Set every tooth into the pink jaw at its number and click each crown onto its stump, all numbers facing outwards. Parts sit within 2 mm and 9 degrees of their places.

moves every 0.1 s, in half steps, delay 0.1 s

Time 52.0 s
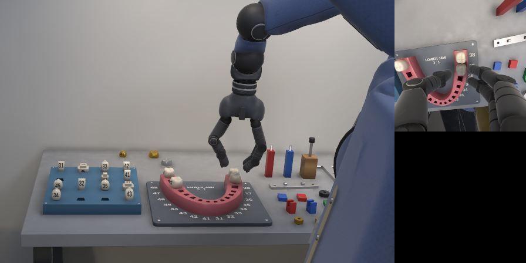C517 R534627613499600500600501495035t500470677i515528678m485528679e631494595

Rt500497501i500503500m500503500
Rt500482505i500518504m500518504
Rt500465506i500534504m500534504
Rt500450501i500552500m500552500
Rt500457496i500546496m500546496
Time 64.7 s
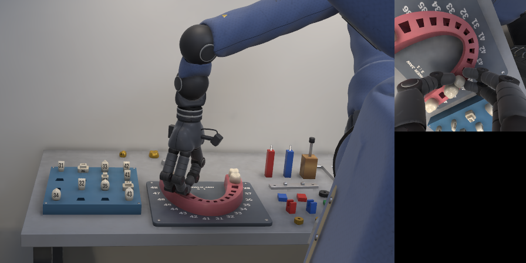C517 R502639592500600500454500411015t500479659i515514659m485518661e598510614

R470454511502484499500
R443462522502468499500t500500499i500505501m500501500
R412478534500450497500
R396494543500440500500
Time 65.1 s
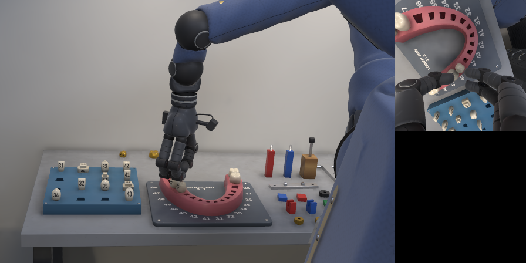C517 R494630595500600501469501405020t500477659i515518660m485521661e589501610

R384500550500434500500
R379500554501432502500
R382498551501428502500
R395500545501428502500
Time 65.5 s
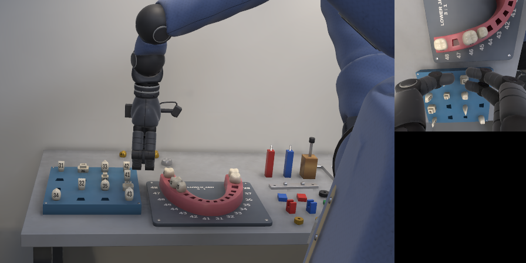C517 R470630606501600500517500401020t500477658i515520660m485521661e564494604

R418512535503436503500
R439524526503444503500
R464528516503462503500
R482526507501482502500
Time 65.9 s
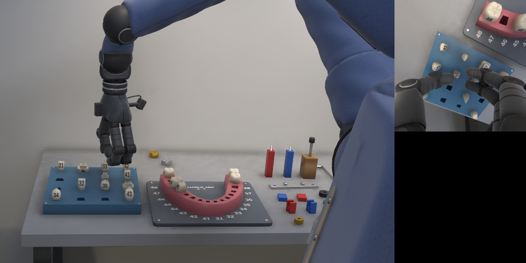C517 R455633612501600500558500418020t500477658i515520660m485521661e549493600

R496516501501494502500
R499508498
hold
hold
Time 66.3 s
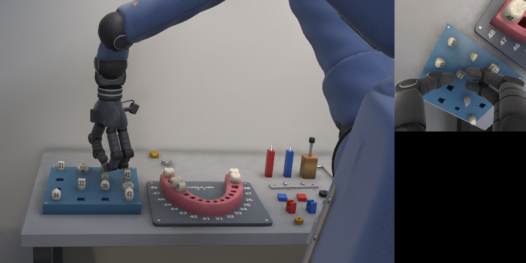C517 R454636613500600501562501421020t500477658i515520660m485521661e548494600

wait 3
R499502498
R500502500
hold
hold
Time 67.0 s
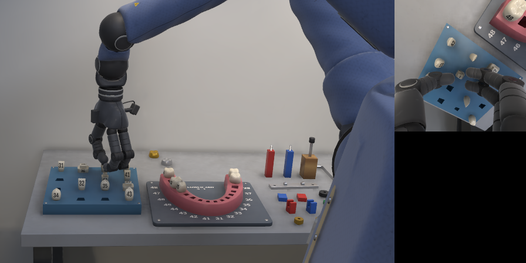C517 R454636613500600501562501421020t500477658i515520660m485521661e549494600

hold
R497514497
R497526497497500500500
R499534498
R497532500
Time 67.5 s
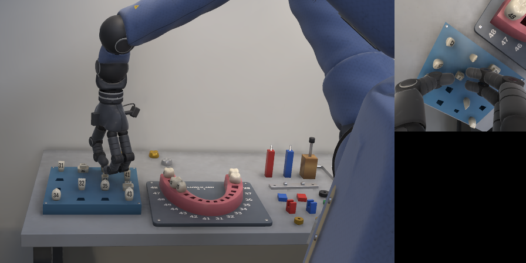C517 R454640613500600500562500421020t500477658i515520660m485521661e548497602

R497524500
R499516498
R499508498
hold
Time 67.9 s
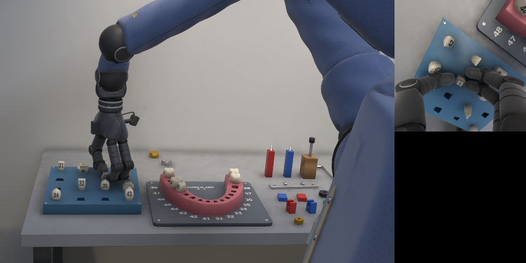C517 R454644613500600500562500421020t500477658i515520660m485521661e547498603

hold
Rt500506500i500495500m500494499
hold
Ri500495500
Rt500499500i500500499m500499500
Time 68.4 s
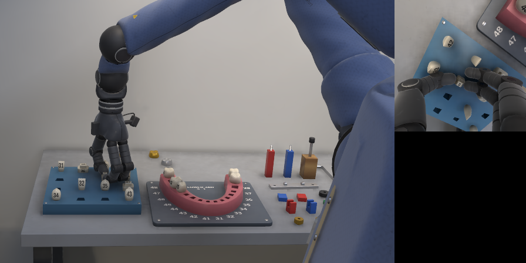C517 R454644613500600500562500421013t500481659i515516660m485517660e547498603

Rt500501498i500500499m500498499
Rt500502498i500499499m500497498
hold
Rt500503499m500497499
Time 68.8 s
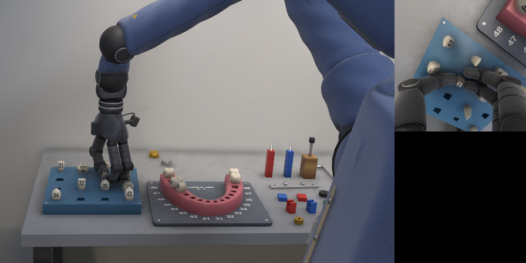C517 R454644613500600500562500421013t500481658i515516659m485517660e547498603

hold
Ri500499500
Rm500496499
hold
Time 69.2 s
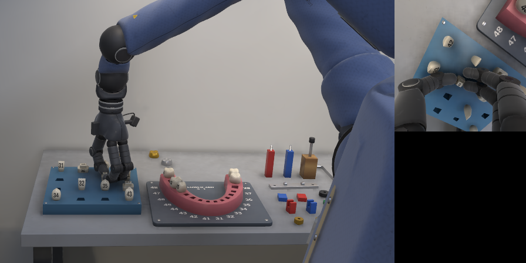C517 R454644613500600500562500421012t500481658i515514659m485517660e547498603

R499498498
R499494498
R496488498
R496478498
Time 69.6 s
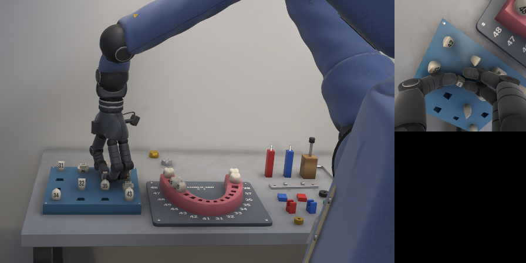C517 R454643613500600500562500421011t500481659i515514659m485517661e547498602

R497466500
R499454498
R500440497
R512438490502508499500
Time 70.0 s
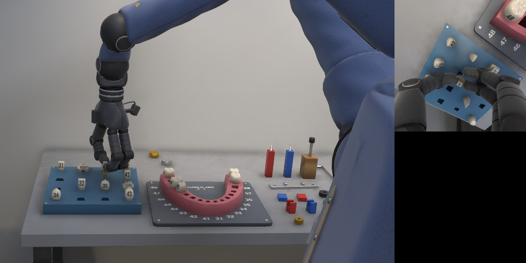C517 R454635613500600500562500421011t500481659i515514659m485517661e549495601

R531442481500522500500
R557462469499538498500
R583482457499552498500
R601498447499558498500
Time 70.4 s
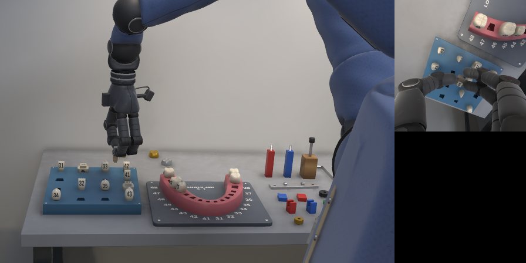C517 R466625607500600500540500408011t500481659i515514659m485517661e565490601

R612502441499560498500
R613502440499560498500
R611502440499560498500
R601506444497558497500
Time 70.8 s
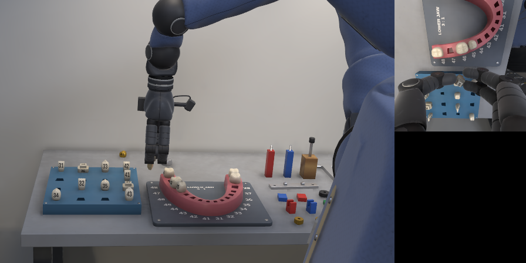C517 R489624595498600501498501400011t500481659i515514659m485517661e590497607

R586510451497554497500
R565520463497544497500
R541534475499526496500
R520542487499512496500
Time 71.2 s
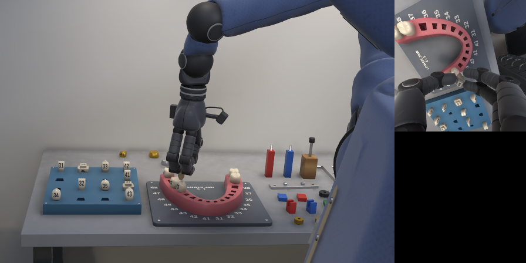C517 R504627588499600500469500405011t500481659i515514659m485517661e602503609

R506536495
R500522497
R499512498
hold
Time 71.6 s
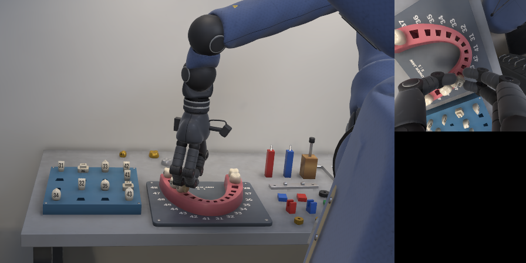C517 R506634587500600500466500406011t500481659i515514659m485517661e602507611

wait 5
R496500498
Ri500499500m500495498
hold
hold
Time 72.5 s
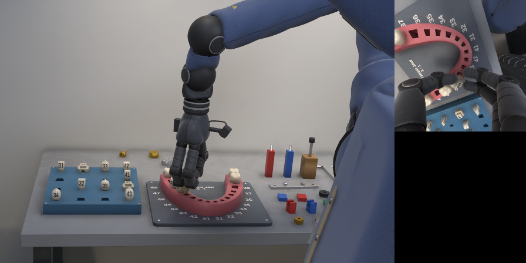C517 R506634587500600500466500406011t500481659i515513659m485517661e601507612

hold
R497502500t500502499i500501500m500496498
R496506501501500502500
R497508500
R497510500
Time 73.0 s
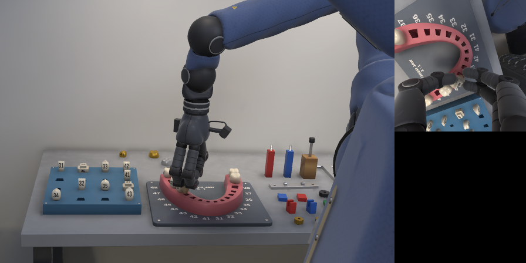C517 R506635587500600500466500406011t500481659i515514659m485517660e602508612

R497510500
R497510500
R496510498
R496510498
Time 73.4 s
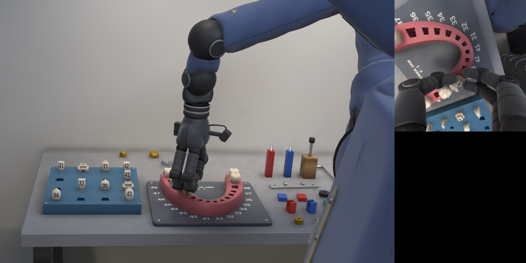C517 R506637587500600500466500406012t500481659i515514659m485517660e601509613

R496510498
R496510498
R496512498
R496512498
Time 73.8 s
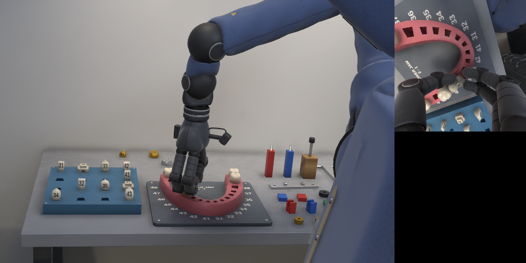C517 R506638587499600500466500406012t500481659i515514659m485517660e600510613

R497512500
R497510500t500503499
Rt500504499i500499500
hold
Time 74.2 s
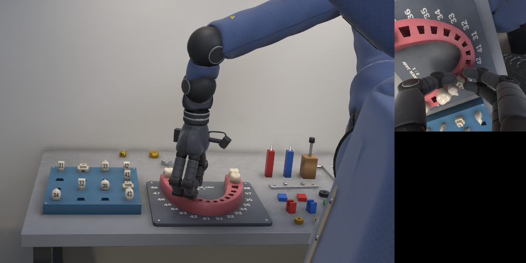C517 R506640587499600500466500406012t500481659i515514659m485517660e600511614

hold
R496500498t500502499m500497499
R496498498t500500499i500501500m500499500
R496496498t500498500i500502500m500501500
R496492498t500499500i500501500
R497476500t500498500i500502500m500502500
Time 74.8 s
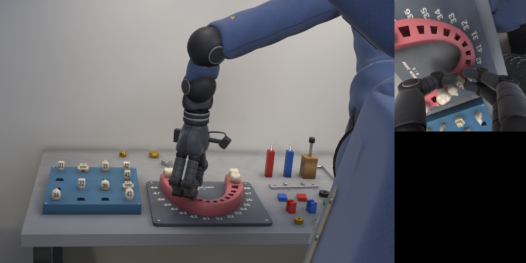C517 R506640587499600500466500406013t500480659i515514659m485518661e600510613

R495460504t500495500i500507501m500506500
R485456523500504500500i500508501m500505500
R469460548502510499500
R453478576500518497500
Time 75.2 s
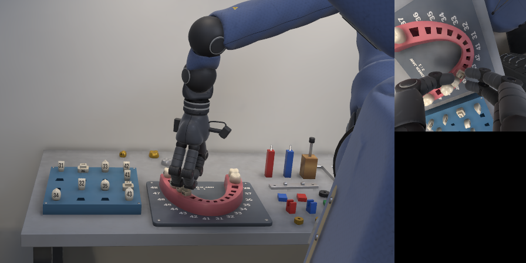C517 R504632590499600500464500407023t500476659i515521660m485522661e601506611

R443494595499524498500
R435500608500528500500i500501500
R433498615501530502500t500501500
R433498618503532500500
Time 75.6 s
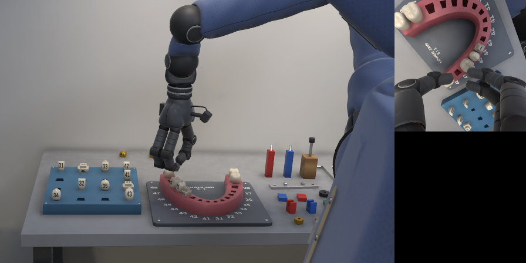C517 R492630611500600499448500414025t500475659i515523660m485523661e591505611

R433500618503532500500
R432500616503530500500
R432500616501530502500
R432498616503530503500
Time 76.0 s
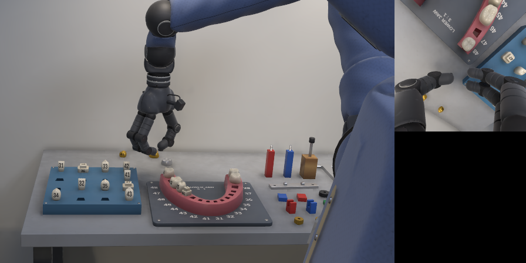C517 R478630636501600499430500428024t500476659i515523660m485523661e574504611

R433500618504532502500
R433500615504532502500
R435506608503530500500
R446522587503526500500
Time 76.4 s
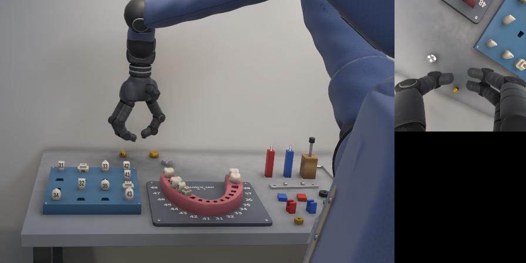C517 R464630660501600499416500446024t500476659i515523660m485523661e554508610

R462540561504520502500
R479554535504512502500
R490558516501506502500
R494548502501502502500
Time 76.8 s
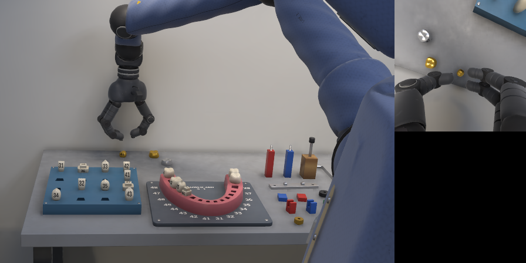C517 R458637672501600500410501457024t500476659i515523660m485523661e545514611

R499532498
R499516496
hold
R499502498
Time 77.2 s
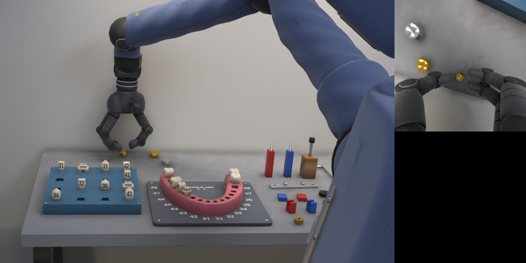C517 R457645672500600500410500457024t500476659i515523660m485523661e544518612

R499502498
hold
hold
hold
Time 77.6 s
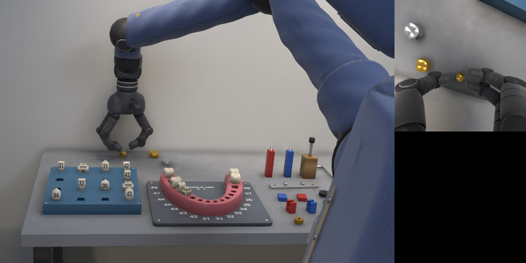C517 R457645672500600500410500457024t500476659i515523660m485523661e545518612

hold
hold
hold
R500500497
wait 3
R498512501500504500500
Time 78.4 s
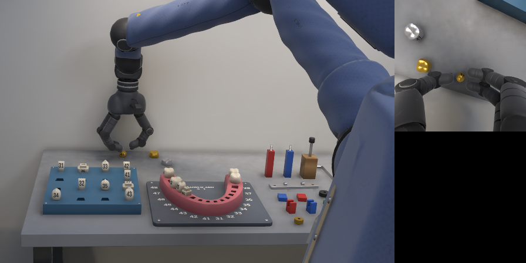C517 R458645672500600500410500457024t500476659i515523660m485523661e545518613

R497522503500506500500
R497528503
R497526500
R497520497
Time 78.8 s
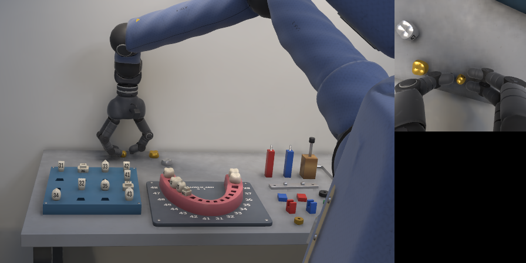C517 R458649673500600500408500460024t500476659i515523660m485523661e544520613

R497514497
hold
hold
hold
R499500498t500504500i500496500m500495500
